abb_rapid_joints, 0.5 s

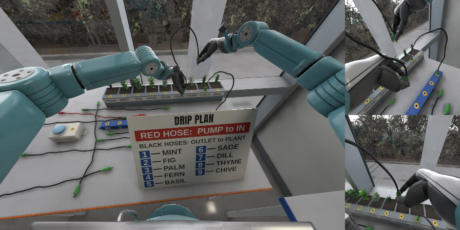R joints 93 29 -76 59 90 -45 43, 714 -125 285, 6 65 -75, 100 -7 1, 2, tips 14 34 124, 16 58 126, 7 44 67. L joints 92 18 -88 79 72 -46 56, 592 -46 202, -12 -41 -91, -95 31 -1, 2, tips 14 -35 124, 16 -59 126, 6 -44 66. Torso joints 305. Base. Head 0 50. Camera 146 0 557, 64 0 -77, 0 -100 0
T_ROB_R: MoveAbsJ [92.7,29.3,-76.3,59.0,89.8,-44.8,43.5], vmax, fine, tool0;
T_ROB_R: g_MoveTo 2.3;
T_ROB_R: Set_thumb [14.2,33.5,124.0];
T_ROB_R: Set_index [15.8,57.9,126.0];
T_ROB_R: Set_middle [6.6,43.7,66.9];
T_ROB_L: MoveAbsJ [91.8,18.3,-88.2,79.1,71.8,-46.4,56.4], vmax, fine, tool0;
T_ROB_L: g_MoveTo 1.7;
T_ROB_L: Set_thumb [14.3,-34.6,124.4];
T_ROB_L: Set_index [15.9,-58.9,126.1];
T_ROB_L: Set_middle [6.5,-43.8,66.5];
Set_torso [305.5];
Set_base [0.0,0.0,0.0];
Set_head [0.0,49.9];

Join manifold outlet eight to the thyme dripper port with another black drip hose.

T_ROB_R: MoveAbsJ [88.5,28.8,-66.4,60.9,81.8,-49.3,44.3], vmax, fine, tool0;
T_ROB_R: g_MoveTo 0.0;
T_ROB_R: Set_thumb [15.3,39.6,122.3];
T_ROB_R: Set_index [16.8,50.8,124.0];
T_ROB_L: MoveAbsJ [86.7,18.2,-79.4,80.5,66.3,-52.2,54.6], vmax, fine, tool0;
T_ROB_L: g_MoveTo 0.0;
T_ROB_L: Set_thumb [15.9,-42.2,122.5];
T_ROB_L: Set_index [16.9,-52.0,124.1];
T_ROB_L: Set_middle [6.4,-43.8,66.6];
Set_torso [287.2];
Set_base [0.3,-0.4,0.0];
